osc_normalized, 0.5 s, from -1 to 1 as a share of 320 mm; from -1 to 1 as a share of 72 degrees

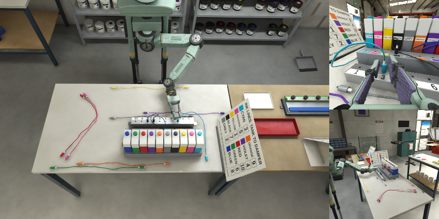R 804 195 72, 97 19 -12, 19 -98 3, 23. Base. Camera 1556 51 1434, -51 4 -86, 3 100 3

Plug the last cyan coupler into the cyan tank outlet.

[-0.149, 0.032, 0.045, -0.627, 0.077, 0.132, 0.61, 0.000, 0.000, 0.000]
